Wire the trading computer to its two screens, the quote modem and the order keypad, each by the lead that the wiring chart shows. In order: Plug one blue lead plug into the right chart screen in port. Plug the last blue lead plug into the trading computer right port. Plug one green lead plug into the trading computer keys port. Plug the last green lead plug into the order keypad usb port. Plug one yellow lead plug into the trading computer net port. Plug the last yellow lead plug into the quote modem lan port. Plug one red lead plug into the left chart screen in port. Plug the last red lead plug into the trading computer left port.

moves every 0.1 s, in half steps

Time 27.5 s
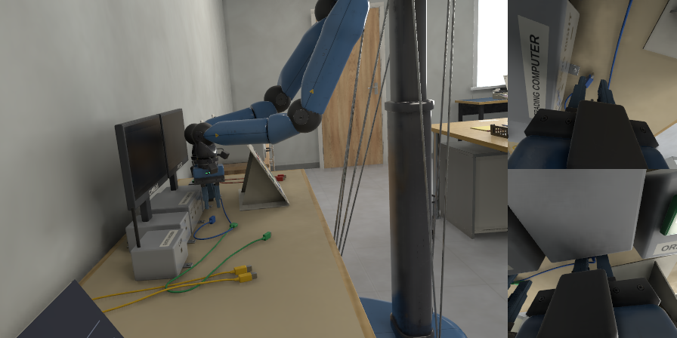C511 R452597603514599500504499600019e518516619 L457594562500600500599500510026e530526535

R498500500
R504500501
R506500499
hold
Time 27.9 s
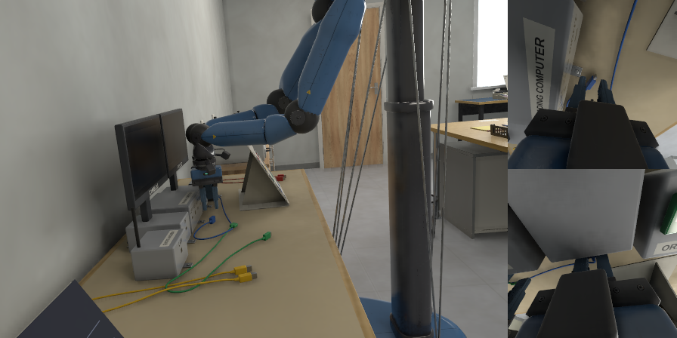C511 R452597603512599500504499600019e521519619 L455595562500600500599500510026e530526535

hold
hold
hold
R502498500500500500500
hold
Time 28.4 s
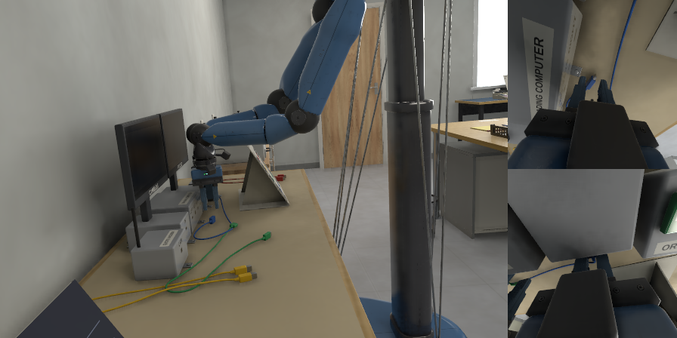C511 R452597603511599500504499600019e521519619 L456595562500600500599500510026e530526535

hold
hold
R502498500
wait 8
R502498500500500500510 L502502500500512500500
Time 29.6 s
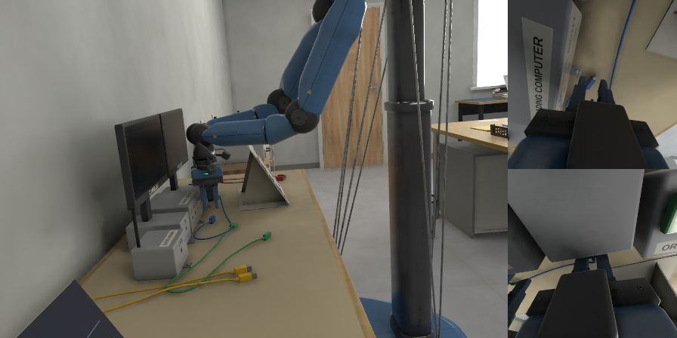C511 R452597603512599500504499600019e521519619 L456595562500600500600500509026e530526535

L504508501500526500500
L506516501500538502500
R500500500 L508524502500544502500
L508532502500536500500
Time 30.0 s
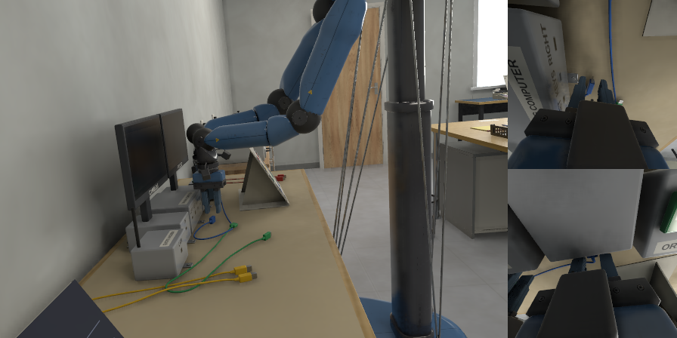C511 R452597603512599500504499600029e521519619 L457599562500600500598500481026e531526535

R498498500 L504536501500522500500
R498496500 L500528500500510500500
R498490500 L500516500500502500474
R498478500 L500506500
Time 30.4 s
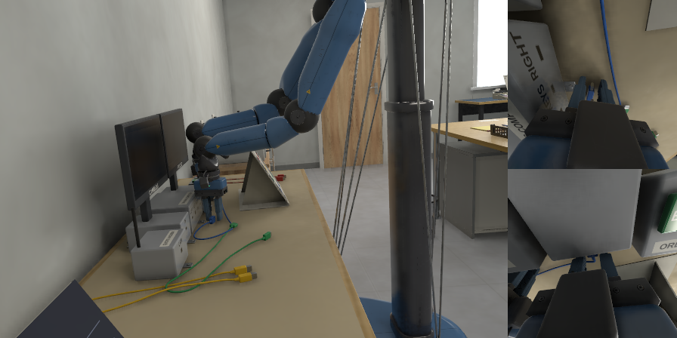C511 R452595603512599500504499600029e521519619 L457605562500600500597500474026e530526535

R498466500
R496464499
R496470499 L502500500
R498482502
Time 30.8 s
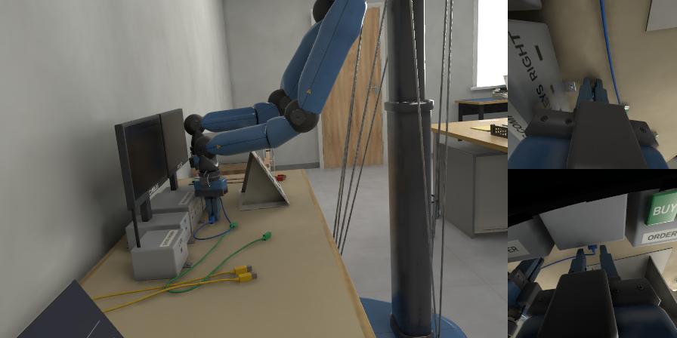C511 R451589603511599500504499600029e522519619 L457605562500600500597500474010e530526535

hold
hold
hold
R510488500494504499500 L500488500
R520474502488512500500 L500474500
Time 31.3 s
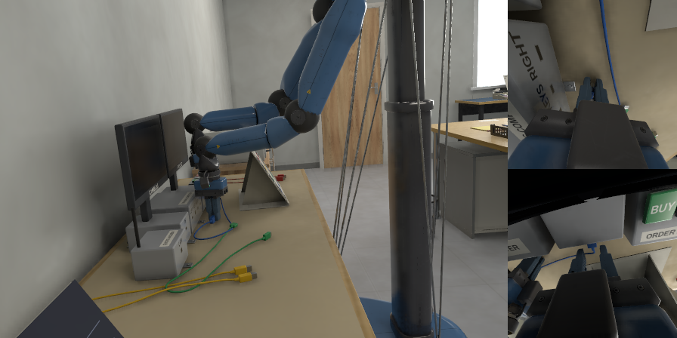C511 R452587603512599498505501600029e523520620 L457604562500600500597500474010e530526535

R534458504481520503500 L502456502
R544446506477524504500 L505442507498496498500
R546448507477524504500 L512440521498488489500
R537456507479520502500 L518448534497480483500
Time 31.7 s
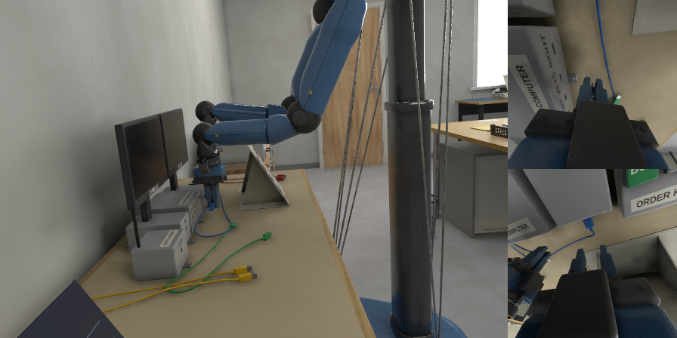C511 R460577604507598482521517596029e535527625 L459593564503600499598497478010e531526536

R522472504487512502500 L522464547496472477500
R508490502494506501500 L525478552497468473500
R500498498 L520486543498472477500
L513492529501482486500
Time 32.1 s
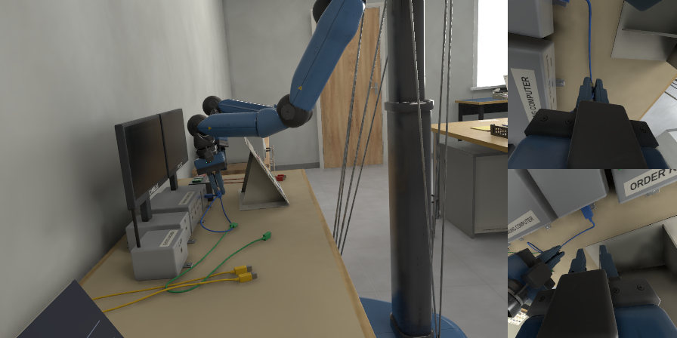C511 R463574604505597475527523594029e539528627 L464587574520598499598480500010e524522541

L508496514501490494500
hold
L502498500500500500500
hold
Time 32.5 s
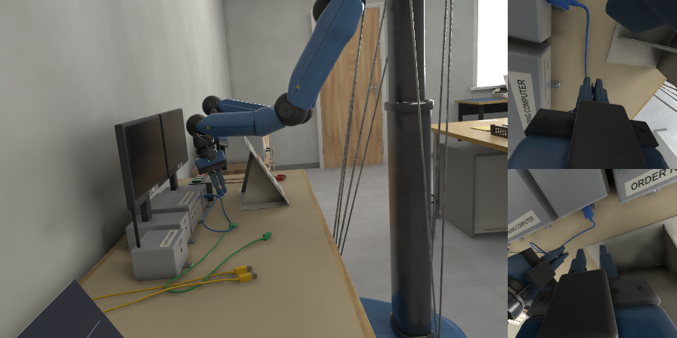C511 R463573604505597475527523594029e539528627 L465587576523597501597477504010e523521542

R500500502
B500506500
B500516500
B500527500
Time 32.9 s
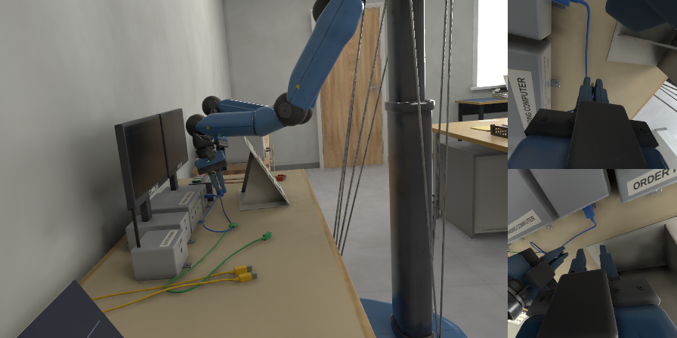C511 R463574603505596474527524593029e539528624 L464587574523597500597477504010e523521539

B501537500
B501546500
B501553500
B501557500
